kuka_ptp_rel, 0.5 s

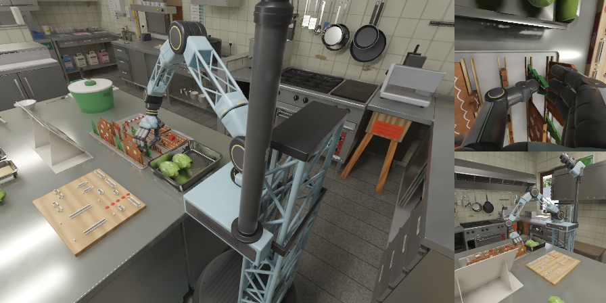R joints 13 50 7 90 17 54 -109, 743 -10 70, -17 35 -92, 4 94 35, 20, tips 0 4 166, 30 48 179, 0 48 179, -30 48 179. Torso joints 568. Base. Camera -263 559 794, 51 -64 -57, -77 -64 3

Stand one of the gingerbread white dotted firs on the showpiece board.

GRIP(7.6)
SET_middle({middle_x 0.0, middle_y -13.8, middle_z 0.0})
